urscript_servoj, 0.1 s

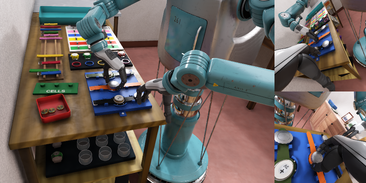R joints 65 25 -71 89 92 -75 -63, 416 -31 839, 0 0 -100, -48 88 0, 41, tips 15 19 125, 24 74 125, 6 74 125. L joints 53 65 -61 120 87 -57 -34, 388 200 874, 0 2 -100, -19 98 2, 96, tips 16 12 123, 24 -106 124, 6 -106 126. Torso joints 287. Base. Camera 735 594 1297, -47 -67 -57, -86 51 11
servoj([1.1317, 0.4285, -1.2461, 1.5607, 1.6114, -1.3008, -1.1075]) # right
rq_move(147) # right
set_thumb([0.015, 0.019, 0.125]) # right
set_index([0.024, 0.074, 0.125]) # right
set_middle([0.006, 0.074, 0.125]) # right
servoj([0.9308, 1.1265, -1.0569, 2.1022, 1.5270, -1.0030, -0.5852]) # left
rq_move(0) # left
set_thumb([0.016, 0.012, 0.123]) # left
set_index([0.024, -0.106, 0.124]) # left
set_middle([0.006, -0.106, 0.126]) # left
set_torso([0.287])
set_base([0.000, 0.000, 0.0000])

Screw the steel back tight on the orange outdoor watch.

servoj([1.0811, 0.5082, -1.2310, 1.7045, 1.4678, -1.1559, -0.7829]) # right
rq_move(191) # right
set_thumb([0.016, 0.031, 0.122]) # right
set_index([0.023, 0.070, 0.124]) # right
set_middle([0.006, 0.070, 0.123]) # right
set_thumb([0.015, 0.012, 0.123]) # left
set_middle([0.006, -0.106, 0.125]) # left
set_base([0.000, 0.000, 0.0001])
